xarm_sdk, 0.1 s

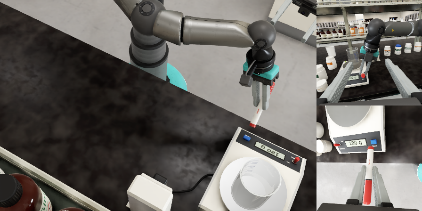R 499 184 134, 31 13 -94, -77 -55 -33, 15. L 372 283 269, 60 -79 -7, -79 -61 2, 80. Camera 921 -250 1054, -47 15 -87, 27 96 2
right.set_servo_cartesian([499.1, 183.8, 134.1, -160.6, -4.3, -56.0])
right.set_gripper_position(164)
left.set_servo_cartesian([372.4, 283.3, 269.3, 163.7, -85.8, -36.4])
left.set_gripper_position(850)

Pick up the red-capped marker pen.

right.set_servo_cartesian([508.9, 176.1, 117.1, -160.6, -4.3, -56.0])
right.set_gripper_position(0)
left.set_servo_cartesian([372.4, 283.2, 269.3, 163.7, -85.8, -36.4])
